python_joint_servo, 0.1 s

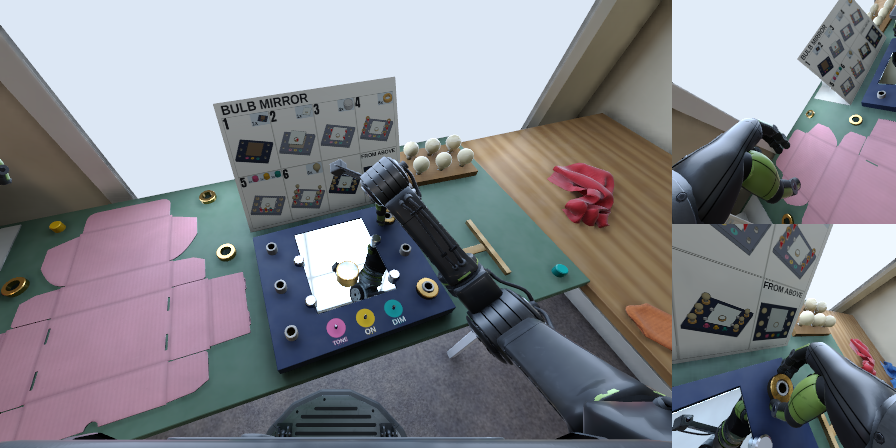R joints 38 10 -39 94 -3 -103 62, 542 -120 53, -1 -1 -100, 86 -51 -1, 37, tips 15 21 124, 23 72 125, 6 74 125, -10 43 56, -22 42 51. L joints 95 101 -68 107 100 -78 -3, 364 482 310, 0 -1 -100, -98 20 -1, 45, tips 15 -17 125, 23 -76 126, 6 -77 126, -10 -40 66, -22 -39 59. Torso joints 396. Base. Head 0 52. Camera 97 3 578, 62 0 -78, 0 -100 0
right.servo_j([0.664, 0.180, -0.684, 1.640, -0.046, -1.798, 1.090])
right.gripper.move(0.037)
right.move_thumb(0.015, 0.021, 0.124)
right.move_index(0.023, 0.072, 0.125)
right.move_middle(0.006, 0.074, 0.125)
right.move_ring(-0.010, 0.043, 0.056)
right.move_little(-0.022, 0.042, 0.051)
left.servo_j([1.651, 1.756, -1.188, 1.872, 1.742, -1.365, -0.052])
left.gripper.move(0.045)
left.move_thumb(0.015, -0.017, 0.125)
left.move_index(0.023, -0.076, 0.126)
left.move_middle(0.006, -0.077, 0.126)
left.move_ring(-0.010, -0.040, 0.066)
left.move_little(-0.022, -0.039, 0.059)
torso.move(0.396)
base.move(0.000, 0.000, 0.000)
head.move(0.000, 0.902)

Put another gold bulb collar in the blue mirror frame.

right.servo_j([0.653, 0.181, -0.686, 1.634, -0.051, -1.782, 1.095])
right.gripper.move(0.022)
right.move_thumb(0.015, 0.030, 0.122)
right.move_index(0.023, 0.069, 0.124)
right.move_middle(0.006, 0.068, 0.123)
right.move_little(-0.021, 0.042, 0.051)
left.move_thumb(0.016, -0.017, 0.125)
left.move_middle(0.006, -0.076, 0.126)
left.move_little(-0.021, -0.039, 0.058)
